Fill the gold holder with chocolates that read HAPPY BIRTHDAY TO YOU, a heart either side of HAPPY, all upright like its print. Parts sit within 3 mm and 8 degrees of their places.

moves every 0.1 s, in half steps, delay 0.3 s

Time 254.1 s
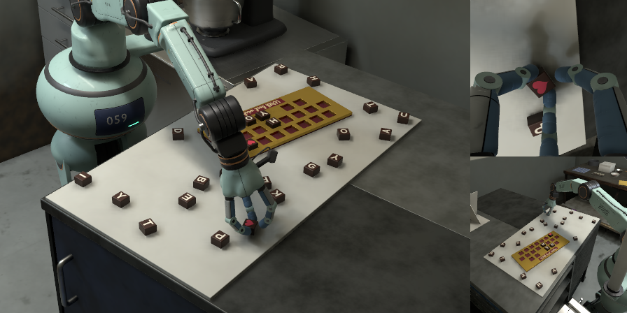C535 R509749554529595489515485402026t500478646i515509644m481513646e452666634

R515444535496478506500
R529456566495460512500
R542472595493442517500
R551486612495432518500
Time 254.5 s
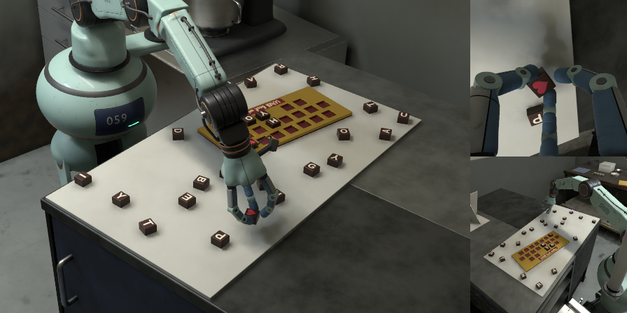C535 R510742556528595490520484403025t500478646i514508644m481513646e452662636

R554494624497424518500
R554500624499422518500
R556500624499420516500
R556500626503420514500
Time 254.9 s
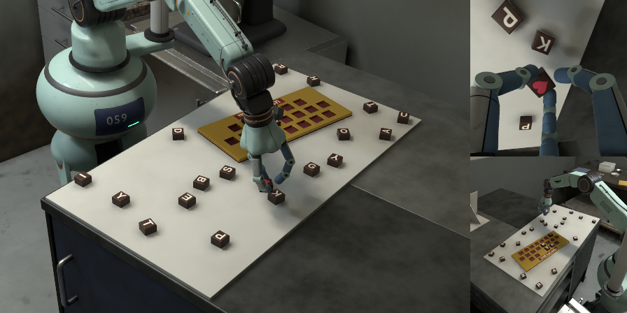C535 R520736577520598496561485422025t500478646i514508644m481513646e457651645

R556498626505422512500
R556498624509422509500
R556500624511420509500m503493498
R556500626513420509500
